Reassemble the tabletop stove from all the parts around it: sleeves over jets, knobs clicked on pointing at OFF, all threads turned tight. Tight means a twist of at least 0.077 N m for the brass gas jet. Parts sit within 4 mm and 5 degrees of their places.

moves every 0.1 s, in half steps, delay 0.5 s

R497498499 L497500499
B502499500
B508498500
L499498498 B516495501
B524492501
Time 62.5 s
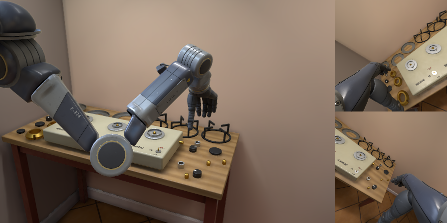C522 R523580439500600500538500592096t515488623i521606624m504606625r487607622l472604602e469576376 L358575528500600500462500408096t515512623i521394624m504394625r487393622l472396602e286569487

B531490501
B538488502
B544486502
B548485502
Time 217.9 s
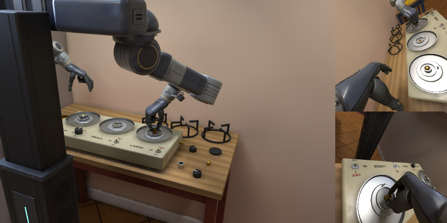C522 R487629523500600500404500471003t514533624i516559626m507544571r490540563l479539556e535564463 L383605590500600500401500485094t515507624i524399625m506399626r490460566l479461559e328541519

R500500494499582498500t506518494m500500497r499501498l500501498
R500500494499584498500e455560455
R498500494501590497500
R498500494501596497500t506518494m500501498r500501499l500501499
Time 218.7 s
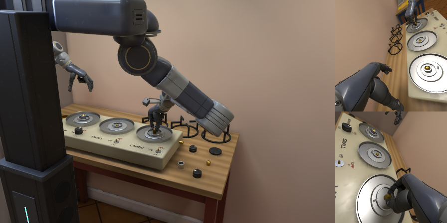C522 R487629523500600499458501591003t514534624i518559626m507544564r490541557l479540552e535578431 L383605590500600500401500485094t515507624i524399625m506399626r490460566l479461559e328541519

R498500494499588498500
R497498497499584498500e486494585
R497498497499576498500
R497498499499564498500
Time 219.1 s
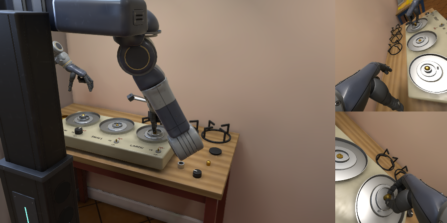C522 R488629523499600500530500595004t514533624i518558626m507545562r490541557l478541551e511596428 L383605589500600500401500485094t515507624i524399625m506399626r490460566l479461559e328541519

R497498499497558499500t507520493
R497498499497556499500
R497498499499538498500
hold
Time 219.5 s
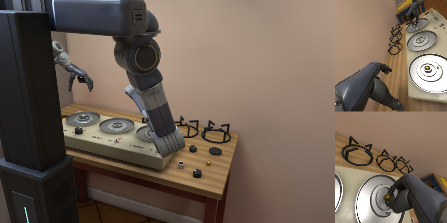C522 R488629523499600500578501563004t515533624i518559626m507545562r490543556l478541551e502599440 L383605590500600500401500485094t515507624i524399625m506399626r490460566l479461559e328541519

R497496499500502500500
hold
R501500497500500500500
hold
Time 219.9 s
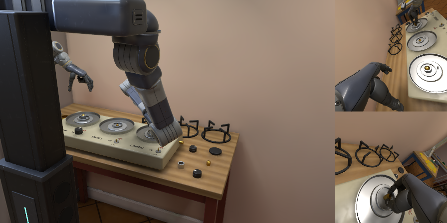C522 R488629523499600500599501514004t515533624i518558626m507545562r490543556l478541551e499596453 L383605589500600500401500485094t515507624i524399625m506399626r490460566l479461559e328541519

hold
hold
Rt505519494i501480492
R498498501499496498500t503509498i500491497
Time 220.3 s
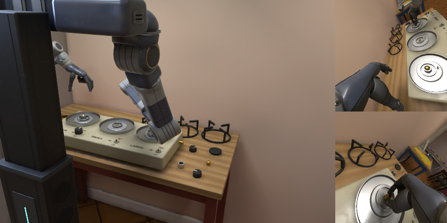C522 R487629523499600500600501506004t516533624i518559626m507545562r490543556l478541551e498596455 L383605589500600500401500485094t515507624i524399625m506399626r490460566l479461559e328541519

R496498501497494499500t499500500i501500500
R498498501498490501500t499498500i502502500
R498498501500480500500t499497500i501502500
R499500498499448498500t500496500i500503500
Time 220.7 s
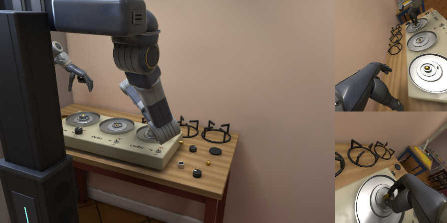C522 R488629523499600501600501506004t517533624i518558626m507545562r490543556l478541551e498596455 L383605589500600500401500485094t515507624i524399625m506399626r490460566l479461559e328541519

R500502496500416500500t500495500i500507500m500499503r500498502l500499501e515518421
R502500493500408500500t499497500i498505500m500498507r500499504l500499503
R502498493500414500500i498503499m500499508r500497505l501498506
R501498497500418500500m500499507r500499506e493508426
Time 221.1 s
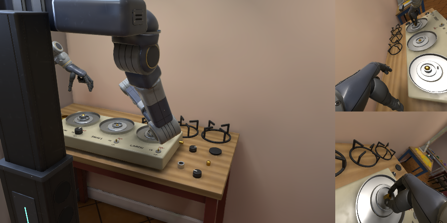C522 R487629523499600500600501508006t517532625i517561626m507545562r490543556l478541551e499596455 L383605590500600500401500485094t515507624i524399625m506399626r490460566l479461559e328541519

R500498500502420499500m500500505r500500504l500499503e519496443
R502500499502418499500m500500502r500501504l500500502
R506500498500410500500m500500502r500500502l500500502
R505500496500402500500r500500502e621440492
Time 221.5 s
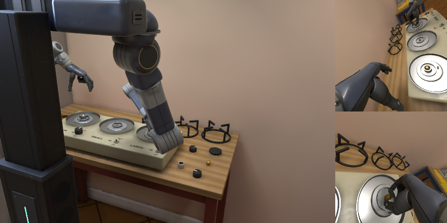C522 R487629523500600499582501558014t516527625i517567626m507544565r490542558l478541552e500599440 L383605590500600500401500485094t515507624i524399625m506399626r490460566l479461559e328541519

R504500494500400500500r500499501l500500502
R505500496498402501500
R504498499499404503500
R504498500501404502500e561430558
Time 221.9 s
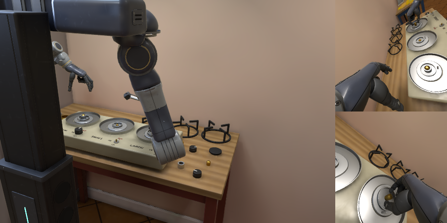C522 R486629523500600500540500591014t516526625i516567625m507543572r490541563l478539557e504599427 L383605590500600500401500485094t515507624i524399625m506399626r490460566l479461559e328541519

R503496501501402502500
R501494502501400502500l501500500
R501494502501398502500
R500496500501396502500
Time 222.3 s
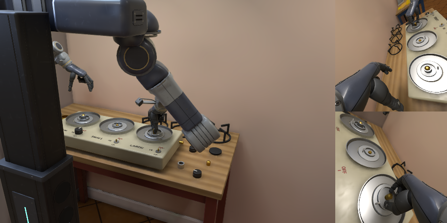C522 R487630523501600499461501592014t516526625i516567625m507543573r490540566l478539559e529584429 L383605589500600500401500485094t515507624i524399625m506399626r490460566l479461559e328541519

R499498498501396502500e478464605
R499498498500398500500
R499498498502398499500
R499498498500398500500e452464593
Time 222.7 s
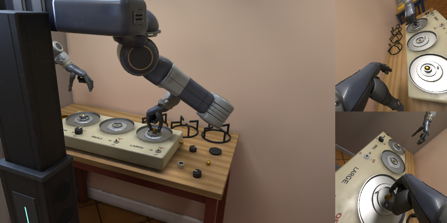C522 R487630523501600500410501543014t516526625i516567625m507543574r490540566l478539560e538572442 L383605590500600500401500485094t515507624i524399625m506399626r490460566l479461559e328541519

R499498498500398500500
R499498498500402500500
R501500497500434500500e462478545
R501500497500472500500
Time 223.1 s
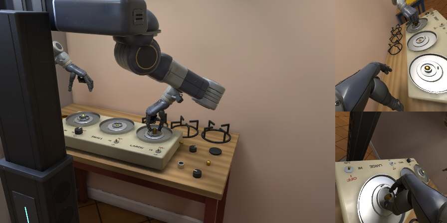C522 R487629523500600500403500477014t516526625i516567625m507543574r490540566l479539560e534565464 L383605590500600500401500485094t515507624i524399625m506399626r490460566l479461559e328540519

hold
hold
R503498497502506499500t499504500i499498500
R504498499502510499500t500506500i500496500
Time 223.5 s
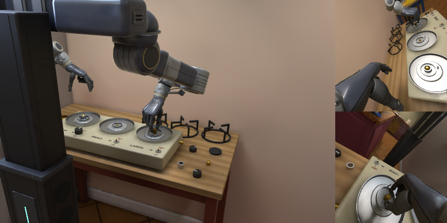C522 R487629523500600500446500416014t516526625i516567625m507543574r490540566l479539560e523558481 L383605590500600500401500485094t515507624i524399625m506399626r490460566l479461559e328541519

R503500497500510500500t500506500i500496500
R501500497500510500500t500506500i501495500
R501498497500516500500t499505500i500495500
R501498497500530500500t499501500i500495500
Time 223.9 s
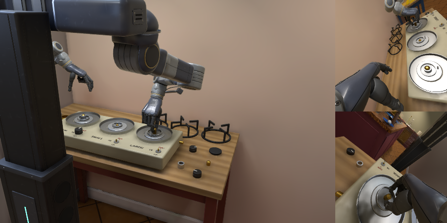C522 R487629523500600500465500406014t516526625i516567625m507543574r490540566l479539560e522557483 L383605590500600500401500485094t515507624i524399625m506399626r490460566l479461559e328540519

R500500496500560500500t500505498i500496498
R500500496500588500500t502512496i502489496m500501498r500501498l500500498e543524440
R503500497500600500500t503518493i503485494m500500497r500500497
R503498497500604500500t502515495i502487496m500500497l501500497e545534410
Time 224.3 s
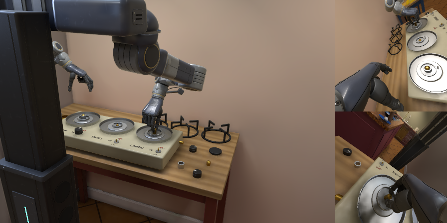C522 R487629523500600500458500409006t515532625i516563625m507543574r490540566l479539560e523557482 L383605590500600500401500485094t515507624i524399625m506399626r490460566l479461559e328540519

R501498497502604499500t503516495i502485495m500500497r500500497
R500498496502604499500t503517494i503483494m500500497r500500497l501500497e528534399
R501498497500602500500t503518493i503482493m500500497
R501500497501600502500t502516494i502484494m500500497r500500497l500500498e509526411
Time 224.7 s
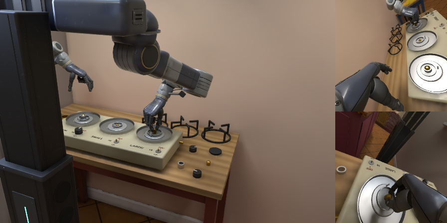C522 R487629523501600500424501434004t515533625i516561625m507543573r490540565l479539559e529561474 L383605590500600500401500485094t515507624i524399625m506399626r490460566l479461559e328540519

R501500497502594499500t503518494i502482493m500500497l500500498
R501498497500588500500t502516494i502484494m500500497r499501497l500500498
R501500497500586500500t502518494i503482494m500500497l500501498
R501500497500584500500i503482493
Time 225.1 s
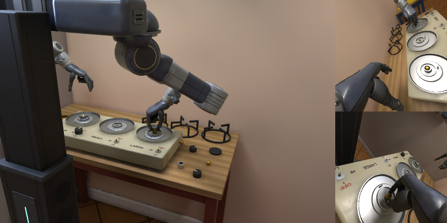C522 R487629523501600500400501506003t515535624i516561625m507544569r491540562l480539556e537569453 L383605590500600500401500485094t515507624i524399625m506399626r490460566l479461559e328540519

R501500497500590500500m500501498r500501499l500501499
R502500499499596498500l500501499
R502498499499596498500
R504498499501592497500t503518493r500501499l500501499
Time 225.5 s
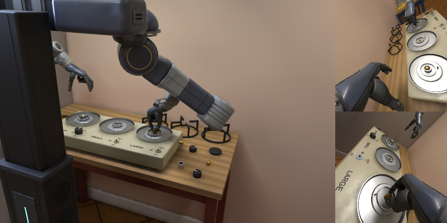C522 R487629523500600499428501570002t515535624i516561625m507544566r491540559l479539553e537574436 L383605589500600500401500485094t515507624i524399625m506399626r490460566l479461559e328540519

R504498499501590497500
R504498499499588498500e416538539
R503500497499586498500e459514561
R503498497499584498500
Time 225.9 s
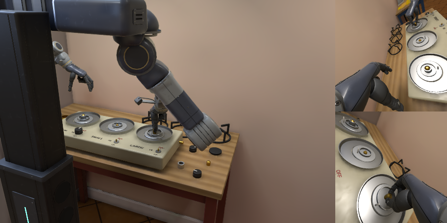C522 R487629523499600499478501598003t515535624i516561625m507544563r490541557l479540552e524587427 L383605590500600500401500485094t515507624i524399625m506399626r490460566l479461559e328540519

R504498499499582498500
R503498497500572500500e502484578
R503498497500562500500
R503498497500558500500
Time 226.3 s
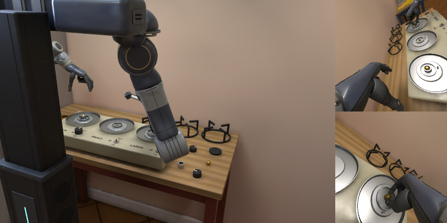C522 R487629523499600500552501586004t515534624i516560625m507545563r490542556l478542551e503599430 L383605590500600500401500485094t515507624i524399625m506399626r490460566l479461559e328541519

R501496497500554500500
R501496497500534500500
Rt502517494i502487495r499501499
R503496497t502511497i501492498
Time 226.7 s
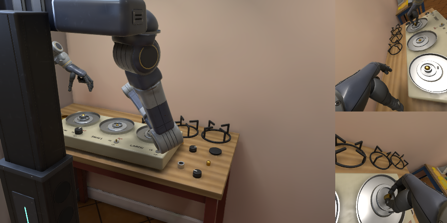C522 R487629523499600500591501542003t516534624i516560625m507545563r490542556l478542551e501598445 L383605590500600500401500485094t515507624i524399625m506399626r490460566l479461559e328540519

Rt502509498i501494499
Rt501507498i500496499
R504498499500498500500t500503499i500498499
R504500499500496500500t500500499i500500499
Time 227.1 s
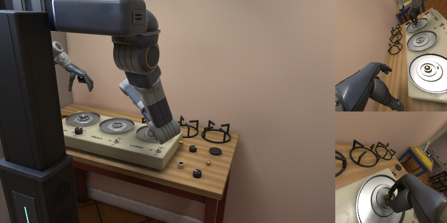C522 R487629523499600500600500507003t515534624i516560625m507545563r490542556l478542551e498596455 L383605590500600500401500485094t515507624i524399625m506399626r490460566l479461559e328540519

R501500497500492500500t500499500i500502500
R501500497500480500500t500498500i500504500
R501500497500448500500t500497500i500504500e516510457
R500500496500418500500i500502500
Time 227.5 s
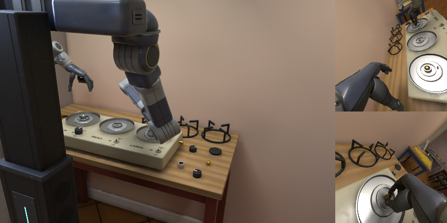C522 R487629523499600500600501507005t516533625i516561625m507545563r489543555l478542551e498596455 L383605590500600500401500485094t515507624i524399625m506399626r490460566l479461559e328540519

R502500495500410500500e506518410
R500500496500414500500t500498500m500499505r500500503l500499501
R499500498500418500500i500501501m500499506r500499504l501498505e500506427
R500498500500418500500m499500507r501498507l500498504e525494443
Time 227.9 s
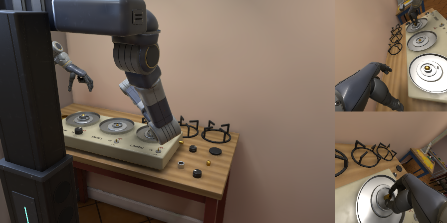C522 R487629523500600500599500514008t516530625i516563625m507545563r489543555l478542551e499596453 L383605590500600500401500485094t515507624i524399625m506399626r490460566l479461559e328540519

R504498499500418500500i499501500m499500502r500499504l501498504e561478459
R505500496501410502500i499501500m500500502l501499504
R505500496501402502500m500500502r500500502l501500504
R505500496500402500500
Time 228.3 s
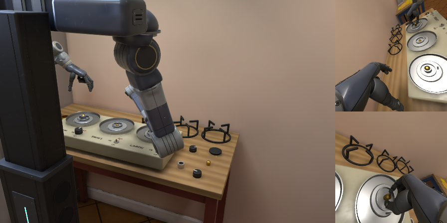C522 R488629523500600499577501564011t516528625i516565625m507545563r489543556l478542551e500600435 L383605589500600500401500485094t515507624i524399625m506399626r490460566l479461559e328541519

R503500497500402500500m500500502r500500502
R504498499499402503500m500500502r500500502l500500501
R504496500499404503500m500500502
R503494503501402502500m500500502
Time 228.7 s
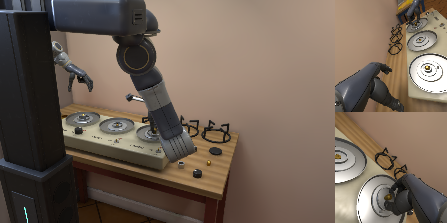C522 R487629523500600499516501599013t515527625i515566625m506544569r490541562l478539556e512595426 L383605590500600500401500485094t515507624i524399625m506399626r490460566l479461559e328541519

R501496502503400501500r500499501
R498496501501398502500
R497496499501396502500
R499496498501396502500
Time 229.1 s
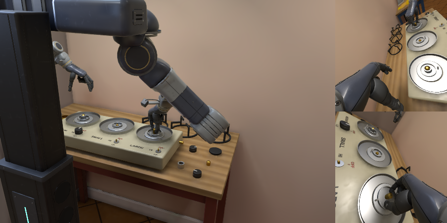C522 R487630522501600499445502584013t515527625i515567626m506543572r490541564l479539559e535578432 L383605589500600500401500485094t515507624i524399625m506399626r490460566l479461559e328541519

R499498498500398500500e468464605
R499498498500398500500
R499498498500398500500e451464594
R499498498500398500500
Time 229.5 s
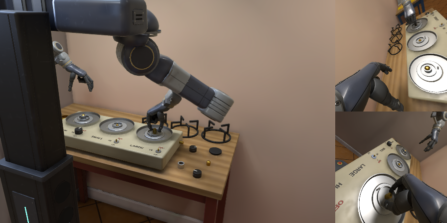C522 R488630523501600499403501525013t515527625i515567626m507543574r490540566l478539560e538569448 L383605590500600500401500485094t515507624i524399625m506399626r490460566l479461559e328540519

R501498497502400499500
R501498497500432500500e462478545
R501500497500474500500
hold
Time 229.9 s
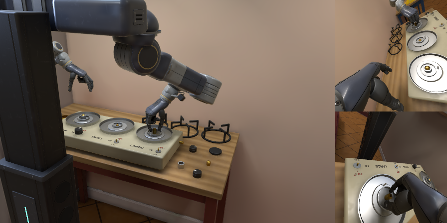C522 R488629523501600500413500450013t515527625i515567626m507543574r490540566l478539560e532562469 L383605590500600500401500485094t515507624i524399625m506399626r490460566l479461559e328541519

hold
R500500496500504500500t499503500i500496500
R500500496500508500500t499506500i500494500
R501500497500510500500i501494500
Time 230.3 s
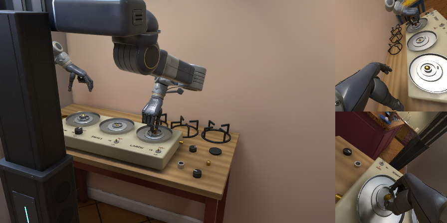C522 R487629523500600500463500407013t515527625i515567626m507543574r490540566l478539560e522557483 L383605590500600500401500485094t515507624i524399625m506399626r490460566l479461559e328540519

R501500497500510500500t500505500i501493500
R501500497500518500500t501505500i501493500
R501498497501530502500t501504498i501494498
R501500497501562502500t502511496i502488495m500500498r500500498l500500498e531516462
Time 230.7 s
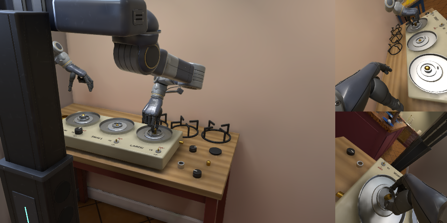C522 R487629523500600500464500407013t515527625i515567626m507543574r490540566l478539560e522556483 L383605590500600500401500485094t515507624i524399625m506399626r490460566l479461559e328540519

R501500497500592500500t502518493i503481492m500500497r500500497l501500497
R503498497500606500500t502519493i503481492e552532413
R503498497502610499500m500500497r500500497l501501497
R501498497502610499500m500500497r500500497e539536395
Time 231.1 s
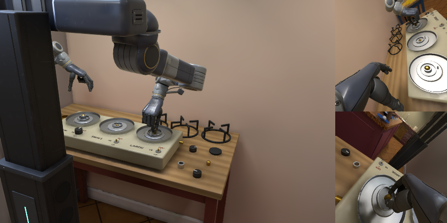C522 R487629523501600500455500411005t515532625i516561627m507543574r490540566l478539560e523557482 L383605590500600500401500485094t515507624i524399625m506399626r490460566l479461559e328541519

R501498497500610500500m500500497l501500498
R503498497500608500500t503518494m500500497r500500497l500500498e519530398
R503500497502604499500
R503500497502598499500m500500497r500501497l500500498
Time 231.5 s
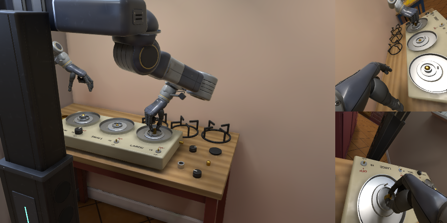C522 R487630523500600500412500452003t515534624i516560625m507544571r490540563l479539557e532563469 L383605590500600500401500485094t515507624i524399625m506399626r490460566l479461559e328541519

R503498497502594499500
R503500497500588500500t503517494m500500497r500501498l500501498
R501500497500586500500
R501500497499590498500
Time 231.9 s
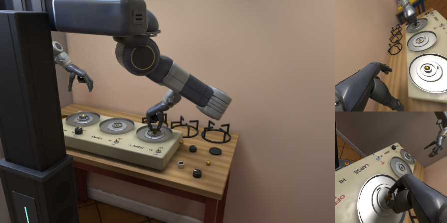C522 R487630523500600499403501522003t514534624i516560625m507544568r490540561l479540555e538570446 L383605589500600500401500485094t515507624i524399625m506399626r490460566l479461559e328541519

R501498497499596498500m500501499r499501499l500501499
R503498497501598497500
R504498499501598497500
R504498499499592498500r500502499
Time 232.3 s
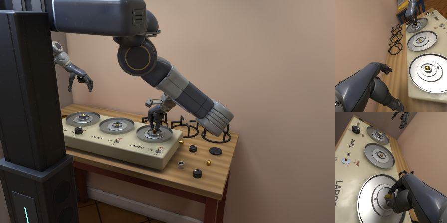C522 R487630523499600499448500586003t515535624i516560626m507544565r490541557l479540552e536577431 L383605590500600500401500485094t515507624i524399625m506399626r490460566l479461559e328541519

R502498495499586498500e442520550
R502498495499584498500e485498568
R503500497499584498500
R503498497499586498500
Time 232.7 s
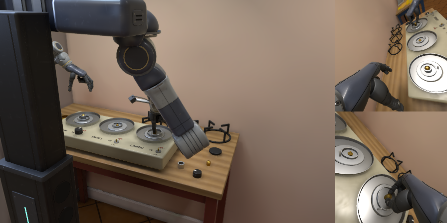C522 R487630523499600500515500599003t516534624i516560625m507545563r490542556l478541551e515594426 L383605590500600500401500485094t515507624i524399625m506399626r490460566l479461559e328541519

R501496497502580499500e495482588
R501498497502570499500
R501496497500546500500
R501496497500520500500
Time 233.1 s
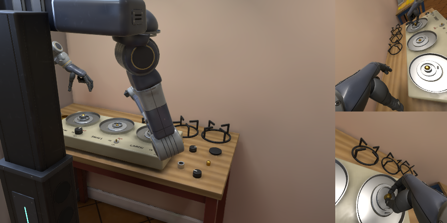C522 R487630523499600500573501568003t516534624i516560625m507545563r490543555l478542551e501600436 L383605590500600500401500485094t515507624i524399625m506399626r490460566l479461559e328540519

hold
hold
R503498497500498500500t501513496i502487496
R503498497500494500500t500504499i500496499
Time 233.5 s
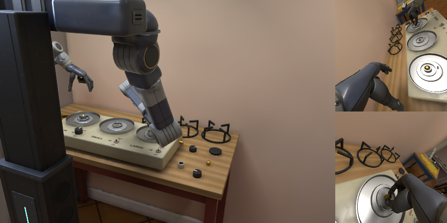C522 R487630523500600500598500522004t516534624i516560625m507545563r490543555l478542551e499597453 L383606590500600500401500485094t515507624i524399625m506399626r490460566l479461559e328541519

R501498497500490500500t500499500i500501500
R501498497500482500500t500498500i500502500
R502500495500450500500t500497500i500503500
R502500495498416501500t500496500i500504500m500500501e516518419
